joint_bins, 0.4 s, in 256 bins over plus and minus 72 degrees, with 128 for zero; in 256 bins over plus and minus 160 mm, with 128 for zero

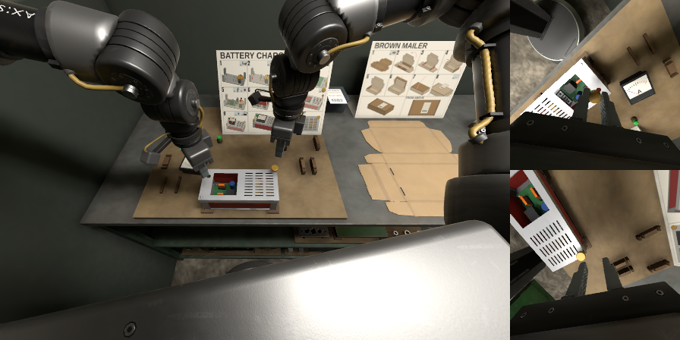R joints 120 22 -109 122 -69 20 125, 440 -150 168, 0 0 -100, 89 -45 0, 28. L joints 117 12 -104 120 -70 18 135, 417 76 156, 1 0 -100, 90 43 1, 20. Torso joints 719. Base. Head -11 55. Camera 121 -14 544, 56 -11 -82, -19 -98 0

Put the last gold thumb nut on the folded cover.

128 128 128 128 128 128 128 65 126 130 130 145 129 122 154 0 128 128 128 128 128 128
